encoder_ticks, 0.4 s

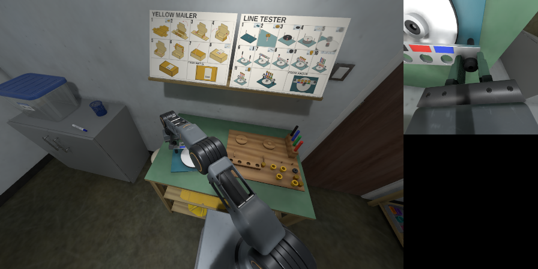R joints -47 69 43 0 69 -163, 491 459 113, -1 0 -100, -50 87 0, 26. Torso joints 548. Base. Camera 17 184 773, 65 15 -74, 22 -98 0
1517,2831,2534,2052,2831,192,26,548,0,0,2048

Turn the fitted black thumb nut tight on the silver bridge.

1518,2830,2538,2053,2828,461,16,548,0,0,2048
